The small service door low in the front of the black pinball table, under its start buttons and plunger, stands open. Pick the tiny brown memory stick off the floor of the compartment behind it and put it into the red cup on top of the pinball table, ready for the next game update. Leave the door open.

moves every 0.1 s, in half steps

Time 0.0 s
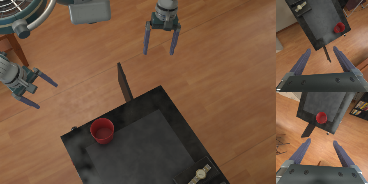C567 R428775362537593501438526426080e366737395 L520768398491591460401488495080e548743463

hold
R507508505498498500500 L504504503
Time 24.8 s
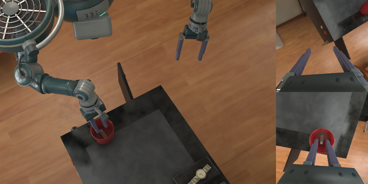C567 R469827351518595475419500442026e408784386 L554813417491591460401488495080e552768495

R492412515500500500540
R494410511502500500540
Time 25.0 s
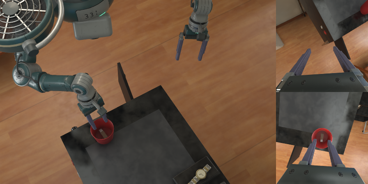C567 R469820352518595474419500442038e408781384 L554813417491591460401488495080e552768495

R495410505502500502540e505448479
R498422502500500502533e503442478
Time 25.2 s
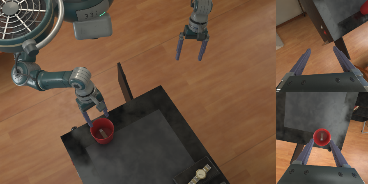C567 R468809353518595475419500442061e409776382 L554813417491591460401488495080e552768495

R500442500500500500500e498450484
R500466502e498466490
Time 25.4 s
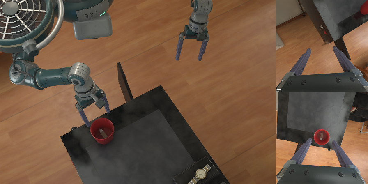C567 R468805353518595474419500442074e409771380 L554813417491591460401488495080e552768495

R500484500
R500496500
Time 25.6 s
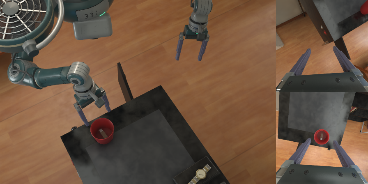C567 R468803353518595475419500442080e408769380 L554813417491591460401488495080e552768495

hold
hold
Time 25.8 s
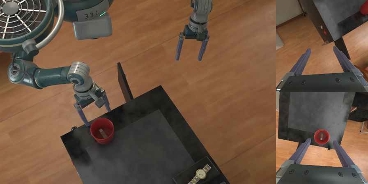C567 R468803353518595475419500442080e408769380 L554813417491591460401488495080e552768495

hold
hold
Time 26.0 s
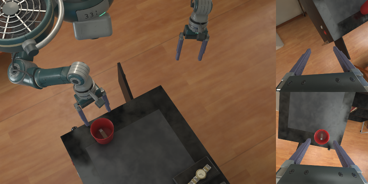C567 R468803353518595475419500442080e408769380 L554813417491591460401488495080e552768495

hold
hold
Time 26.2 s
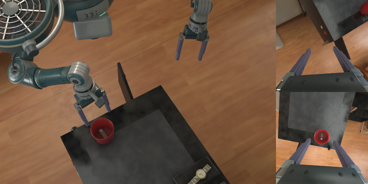C567 R468803353518595475419500442080e408769380 L554813417491591460401488495080e552768495

hold
hold
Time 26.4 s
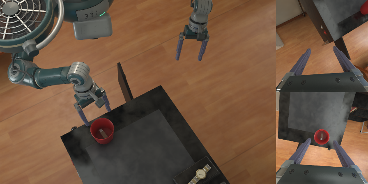C567 R468803353518595475419500442080e408769380 L554813417491591460401488495080e552768495

hold
hold
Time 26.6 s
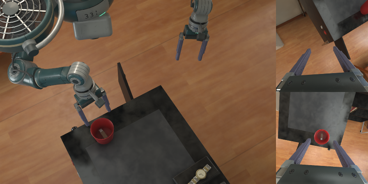C567 R468803353518595475419500442080e408769380 L554813417491591460401488495080e552768495

hold
hold
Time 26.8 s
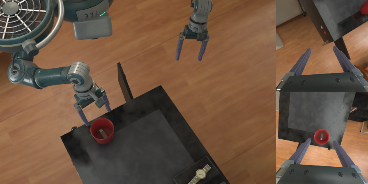C567 R468803353518595475419500442080e408769380 L554813417491591460401488495080e552768495

hold
hold
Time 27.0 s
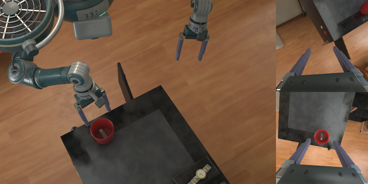C567 R468803353518595475419500442080e408769380 L554813417491591460401488495080e552768495

done
